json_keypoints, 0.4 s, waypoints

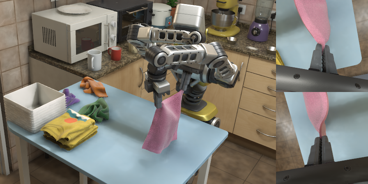R 325 146 262, 31 1 -95, 3 -100 0, 3. L 519 152 263, -20 -1 -98, 46 88 -10, 4. Base. Camera 1507 774 906, -72 -52 -46, -61 79 6
{"right": {"points": [288.2, 145.8, 376.3, 324.8, 158.0, 262.1, 325.5, 134.9, 262.2]}, "left": {"points": [543.3, 153.3, 380.7, 524.4, 162.9, 262.0, 513.5, 142.0, 264.4]}, "base": [0.0, 0.0, 0.000]}

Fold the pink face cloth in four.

{"right": {"points": [293.7, 121.2, 361.8, 324.1, 135.5, 245.9, 325.1, 109.6, 245.8]}, "left": {"points": [548.2, 145.7, 361.5, 531.9, 150.6, 242.2, 520.3, 134.5, 244.8]}, "base": [0.1, 0.0, 0.000]}
